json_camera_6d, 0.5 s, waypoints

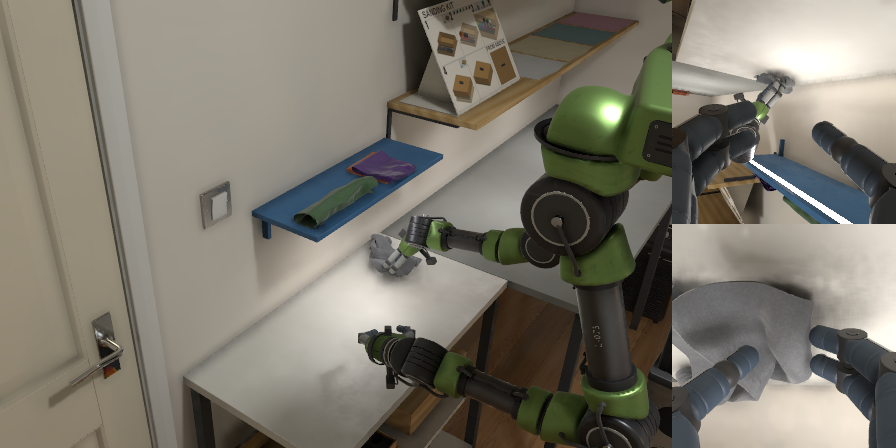R 169 114 1927, -40 56 72, -55 48 -68, 36, tips 0 -27 145, 12 26 146, -12 26 146. L 113 243 1467, 7 -7 100, -100 -2 7, 40, tips 0 29 146, 12 -28 147, -12 -28 147. Camera 1093, 1 -87 -50
{"right": {"position": [0.169, 0.114, 1.927], "rotation": [0.729, 0.675, -0.118, -0.553, 0.478, -0.682], "gripper": 0.036, "thumb": [0.000, -0.027, 0.145], "index": [0.012, 0.026, 0.146], "middle": [-0.012, 0.026, 0.146]}, "left": {"position": [0.113, 0.243, 1.467], "rotation": [-0.011, 0.998, 0.068, -0.998, -0.015, 0.069], "gripper": 0.040, "thumb": [0.000, 0.029, 0.146], "index": [0.012, -0.028, 0.147], "middle": [-0.012, -0.028, 0.147]}}

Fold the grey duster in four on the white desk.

{"right": {"position": [0.165, 0.120, 1.935], "rotation": [0.713, 0.689, -0.127, -0.565, 0.459, -0.685], "gripper": 0.029, "thumb": [0.000, -0.022, 0.145], "index": [0.012, 0.022, 0.146], "middle": [-0.012, 0.021, 0.146]}, "left": {"position": [0.113, 0.243, 1.467], "rotation": [-0.010, 0.998, 0.068, -0.997, -0.015, 0.069], "gripper": 0.039, "thumb": [0.000, 0.029, 0.146], "index": [0.012, -0.027, 0.147], "middle": [-0.012, -0.027, 0.147]}}
